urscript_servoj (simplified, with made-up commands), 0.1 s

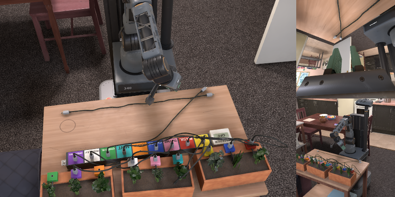R joints -6 7 102 25 87 37, 407 117 934, -30 40 -87, -61 -78 -15, 24. Torso joints 307. Base. Camera 1196 -68 1886, -61 7 -79, 11 99 0
servoj([-0.1029, 0.1296, 1.7855, 0.4449, 1.5222, 0.6406])
rq_move(189)
set_torso([0.307])
set_base([0.000, 0.000, 0.0000])

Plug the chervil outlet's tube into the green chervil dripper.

servoj([-0.1703, 0.1563, 1.8511, 0.5816, 1.5144, 0.7292])
set_base([0.000, 0.000, -0.0002])
